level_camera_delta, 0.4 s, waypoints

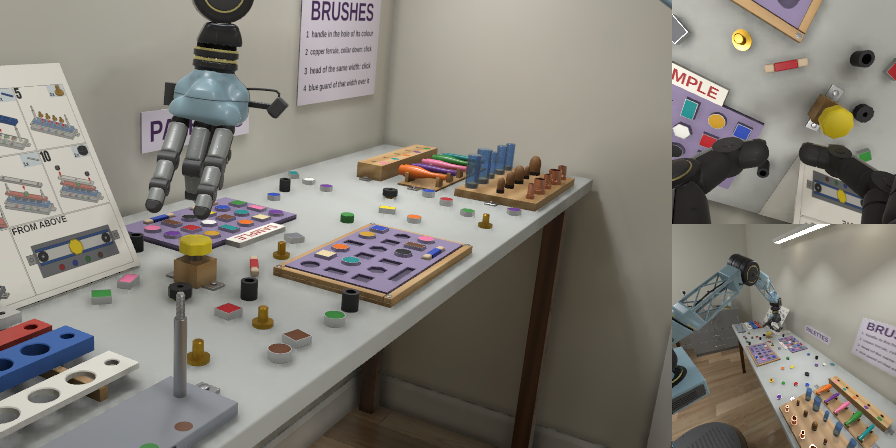R -167 282 1037, -6 100 -6, -9 -6 -99, 29, tips 0 -27 158, 30 125 157, 0 25 160, -30 124 157. Camera 375, 2 29 96, 100 -6 0

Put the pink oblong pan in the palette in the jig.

R425539417500505495499t500500500i500500500m500500500r500500500
